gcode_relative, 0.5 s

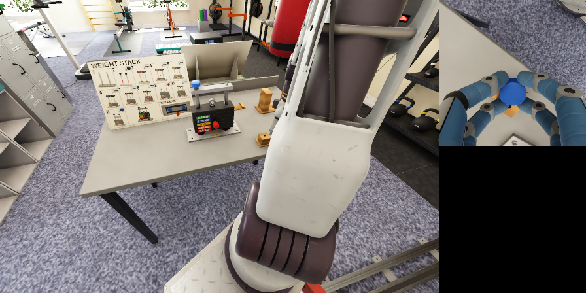R 515 -365 888, 0 0 -100, -24 97 0, 9, tips 19 -12 146, 18 13 146, -18 13 146, -18 -13 145. Base. Head -41 46. Camera 291 138 1329, 53 -45 -72, -65 -76 0

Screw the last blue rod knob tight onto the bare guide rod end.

G91 G1 X49.0 Y15.1 Z95.9 A-0.1 B0.1 C11.0 S9.6
M100 (thumb) -0.1 -2.2 1.3
M100 (index) 0.0 4.5 1.3
M100 (middle) 0.0 3.4 1.3
M100 (ring) 0.0 -3.7 0.6
